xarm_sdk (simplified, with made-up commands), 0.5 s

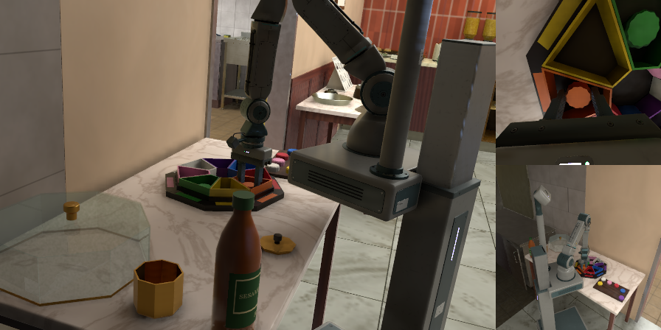R 330 190 37, -1 0 -100, 98 18 -1, 45. Base. Camera -608 1177 541, 66 -69 -31, -70 -71 8
arm.set_servo_cartesian([330.2, 189.8, 36.6, -179.5, 0.0, 100.6])
arm.set_gripper_position(344)
base.move(0.0, 0.0, 0.0)

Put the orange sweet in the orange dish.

arm.set_servo_cartesian([330.3, 189.8, 28.0, -179.6, 0.0, 100.6])
arm.set_gripper_position(383)
base.move(-0.2, 0.0, 0.0)
